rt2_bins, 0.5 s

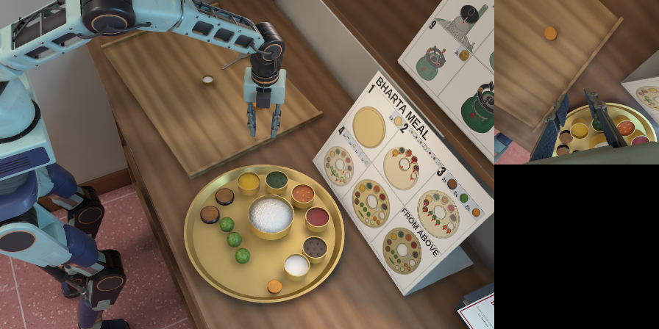R 600 -175 95, 0 2 -100, 87 -50 0, 39. Base. Camera 181 -1020 1151, 25 56 -79, 91 -41 -1

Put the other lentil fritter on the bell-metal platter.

0 162 213 124 128 129 128 183 128 128 128
